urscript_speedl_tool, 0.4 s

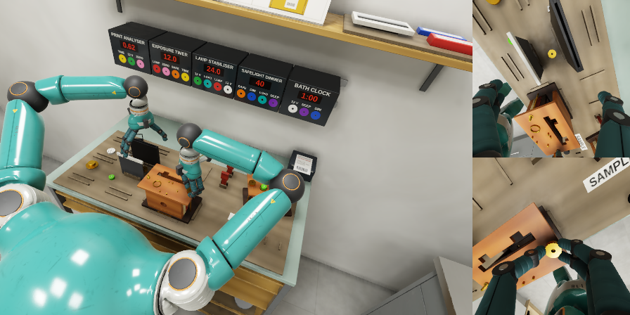R -71 668 539, 1 100 1, 65 0 -76, 17, tips 0 -16 145, 12 18 146, -12 17 146. L -261 638 703, 2 100 -5, 75 2 66, 126, tips 0 82 141, 12 -81 143, -12 -81 143. Base. Camera 823, 9 68 73, 99 -13 0

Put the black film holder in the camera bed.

speedl(in_tool([0.000, 0.000, 0.000, 0.00, 0.00, 0.00]), a=5) # right
rq_move(252) # right
set_thumb([0.000, 0.002, -0.003]) # right
set_index([0.000, -0.002, 0.001]) # right
set_middle([0.000, -0.003, 0.001]) # right
speedl(in_tool([0.101, 0.036, -0.001, 0.01, 0.06, 1.44]), a=5) # left
rq_move(0) # left
set_thumb([0.000, 0.000, 0.000]) # left
set_index([0.000, 0.000, 0.000]) # left
set_middle([0.000, 0.000, 0.000]) # left
set_base([0.000, 0.000, 0.000])
